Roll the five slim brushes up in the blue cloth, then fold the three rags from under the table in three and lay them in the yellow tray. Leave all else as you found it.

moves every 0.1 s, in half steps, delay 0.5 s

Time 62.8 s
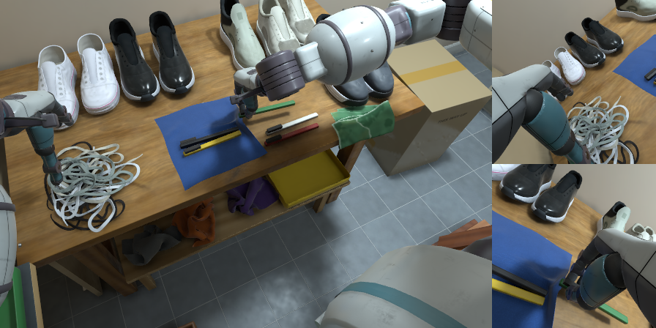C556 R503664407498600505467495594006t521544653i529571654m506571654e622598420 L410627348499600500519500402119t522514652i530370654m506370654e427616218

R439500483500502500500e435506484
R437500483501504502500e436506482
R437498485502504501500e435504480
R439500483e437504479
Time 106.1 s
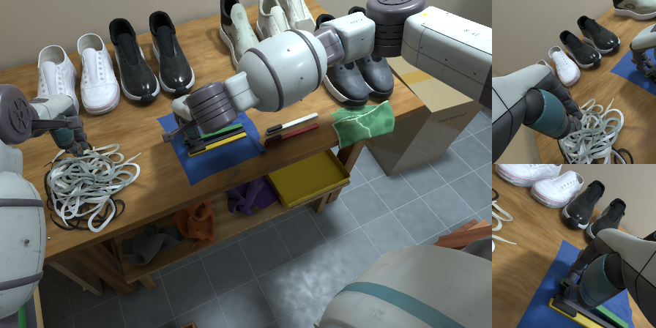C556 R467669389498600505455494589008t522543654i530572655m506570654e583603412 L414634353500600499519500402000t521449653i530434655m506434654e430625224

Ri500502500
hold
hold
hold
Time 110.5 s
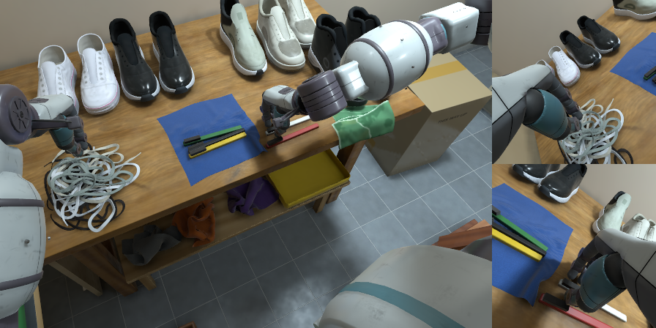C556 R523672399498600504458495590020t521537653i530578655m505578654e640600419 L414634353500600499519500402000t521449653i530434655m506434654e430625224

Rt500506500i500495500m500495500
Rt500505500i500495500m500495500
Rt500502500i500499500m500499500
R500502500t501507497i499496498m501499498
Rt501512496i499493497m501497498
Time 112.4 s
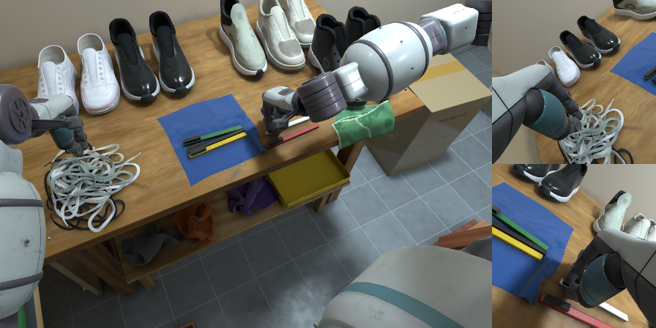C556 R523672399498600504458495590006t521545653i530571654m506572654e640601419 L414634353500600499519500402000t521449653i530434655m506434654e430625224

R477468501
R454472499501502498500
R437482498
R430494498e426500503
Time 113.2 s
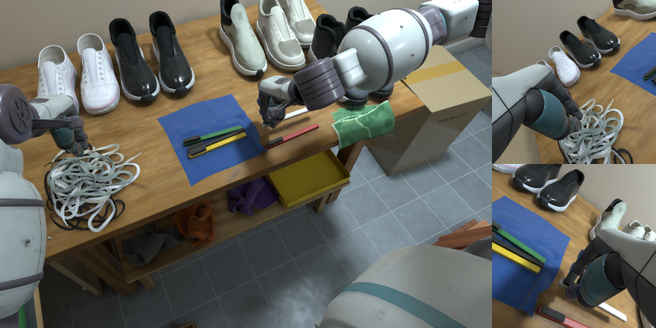C556 R517662399499600505458495591006t521545653i530571654m506572654e631596420 L415634353500600499519500402000t521449653i530434655m506434654e430625224

R430500498e433502493
R431500500500502500500
R429498500
R430500498502502499500
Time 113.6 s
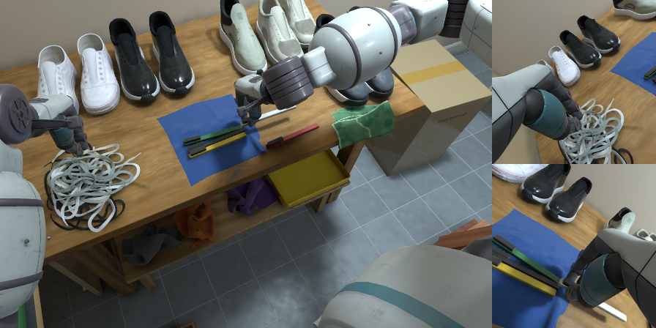C556 R504662399500600505459495591006t521545653i530571654m506572654e619597420 L414634353500600499519499402000t521449653i530434655m506434654e430624224

R430500498e432500483
R430500498502502499500e434496482
R431500500e438498481
R435500499e442502480
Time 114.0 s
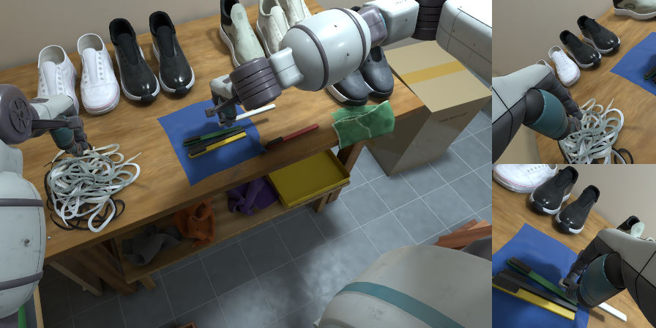C556 R489662399500600505460495592006t521545653i530571654m506572654e604597419 L414634353500600499519499402000t521449653i530434655m506434654e430625224

R448500499501502502500e455504482 Lt501496499i499504498
R462498499e467500487
R481500499 Lt500497499i500503499
hold
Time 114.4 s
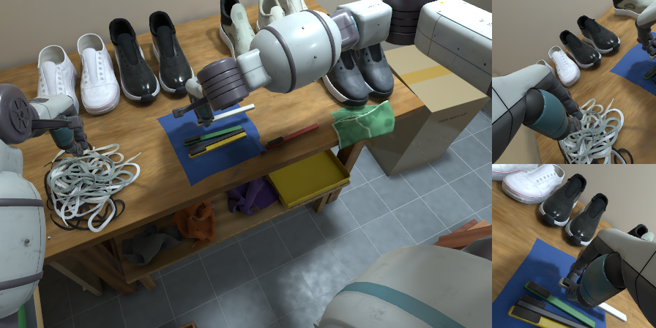C556 R474662399502600506461495592006t521545653i530571654m506572654e589598415 L414634353500600499519499402000t521449653i530434655m506434654e430624224

hold
Rt501515495i500492497
hold
R500504500
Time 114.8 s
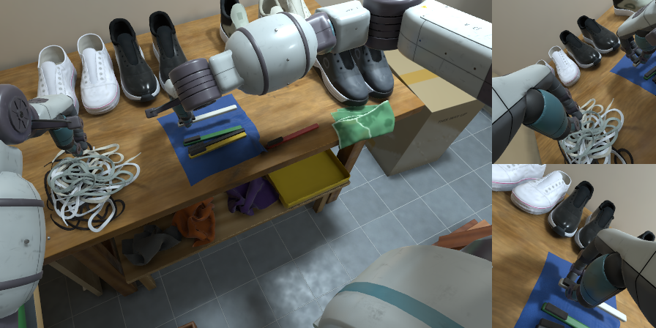C556 R462662399502600506463495593006t521545653i530571654m506572654e578598412 L414635353500600499519499402000t521449653i530434655m506434654e430625224

R502510499
R504516499
R504520499
R504522499
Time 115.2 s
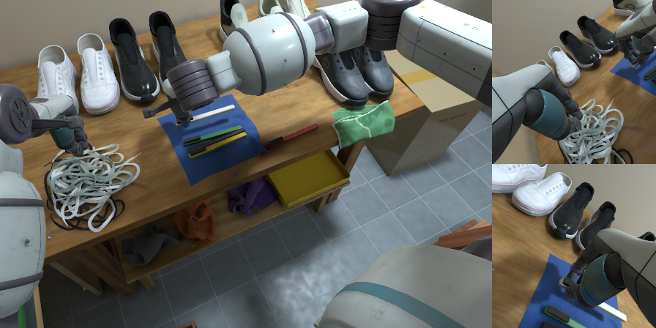C556 R462662399501600506463495593006t521545653i530571654m506572654e579598412 L414634353500600499519500402000t521449653i530434655m506434654e430625224

R504522499
R504522499
R504522499
R504518499
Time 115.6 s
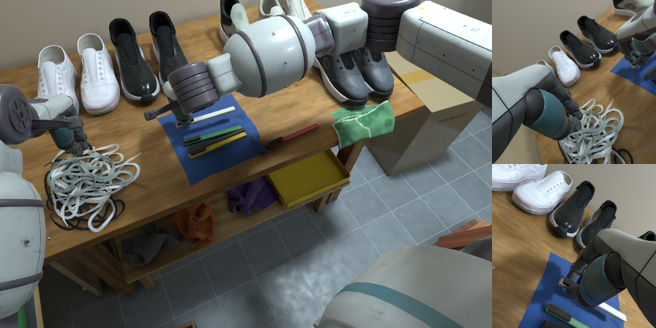C556 R462664398501600506463495593006t521545653i530571654m506572654e579599412 L414634353500600499519500402000t521449653i530434655m506434654e430625224

R504512499
hold
hold
hold
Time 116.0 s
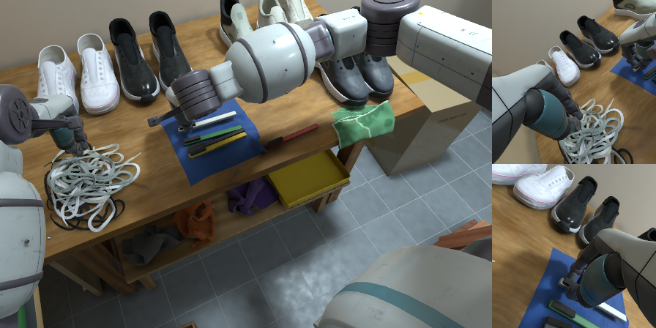C556 R463669398501600506463495593006t521545653i530571654m506572654e580602411 L414634353500600499519500402000t521449653i530434655m506434654e430625224

hold
R501500498e498492501
R502500493
R503500491
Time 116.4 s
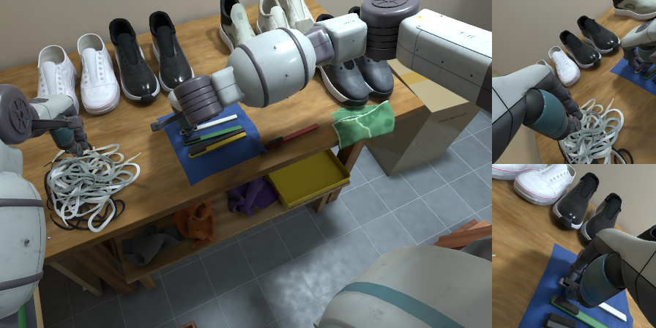C556 R464671398501600506463495593006t521545653i530571654m506572654e580604411 L414634353500600499519500402000t521449653i530434655m506434654e430625224

R503500491
R504498493
R504500493
R504500493
R504500493
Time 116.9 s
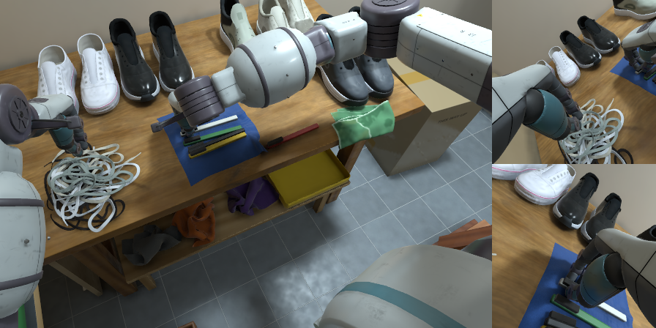C556 R464672397501600506463495593006t521545653i530571654m506572654e580603411 L414634353500600499519500402000t521449653i530434655m506434654e430624224

hold
R501500498
hold
hold
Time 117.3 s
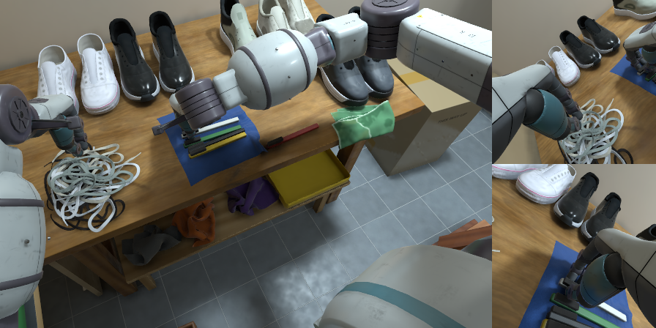C556 R465672395501600506463495593006t521545653i530571654m506572654e580603411 L414634353500600499519500402000t521449653i530434655m506434654e430625224

hold
R498490501
R498480501
R499470498
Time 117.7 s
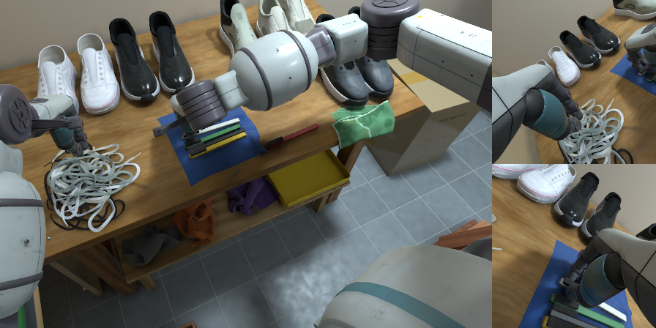C556 R465671395501600506463495593006t521545653i530571654m506572654e580604411 L414634353500600499519500402000t521449653i530434655m506434654e430625224

R503466491500498500500e502480506
R510474478e504484505
R515484466499496502500e507496504
R518494461499496502500e507502502
R516494464499496502500e507502502
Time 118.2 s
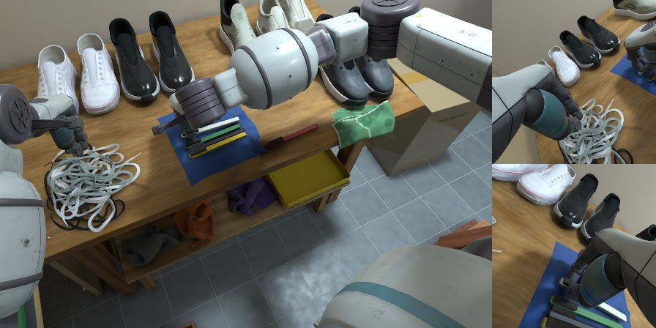C556 R465669395501600506463495593006t521545653i530571654m506572654e580602411 L414634353500600499519500402000t521449653i530434655m506434654e430625224

R512496469499496502500e504502501
R508498479
R505498488
hold
